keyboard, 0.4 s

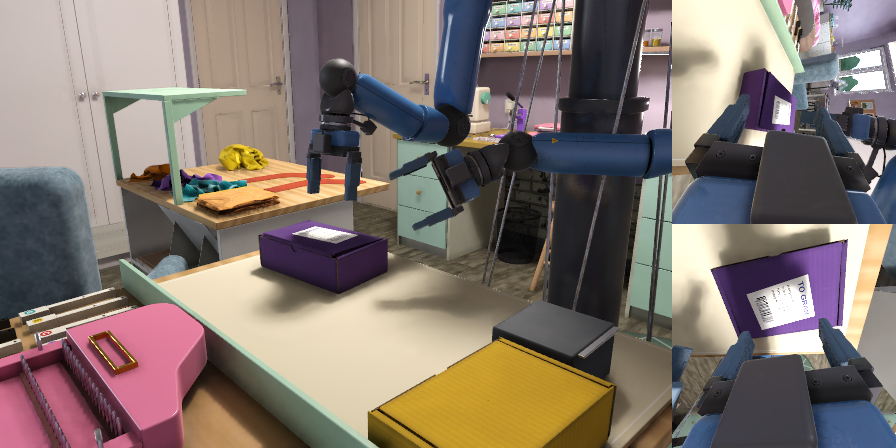R -17 253 1074, -9 99 -11, -73 1 68, 94. L 125 249 970, -93 35 -13, -37 -84 40, 94. Base. Camera 423, -1 29 96, 100 3 0

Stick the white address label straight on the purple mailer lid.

esc
